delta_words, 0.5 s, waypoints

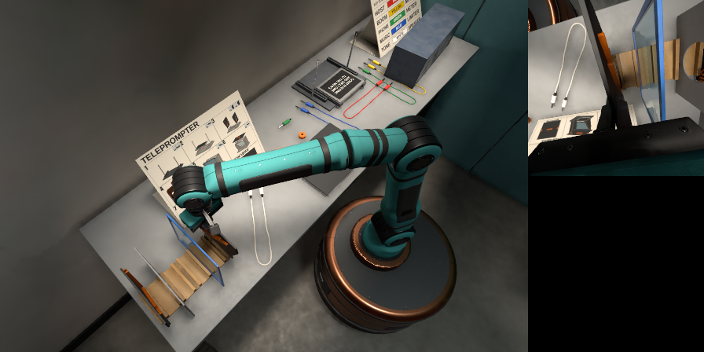R -163 879 396, 2 100 3, -69 4 -72, 5. Base. Camera 1058, 0 84 54, 100 0 0

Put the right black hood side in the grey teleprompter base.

R right 130 up 11 away 153 tipnear 1 close 5 B500500500
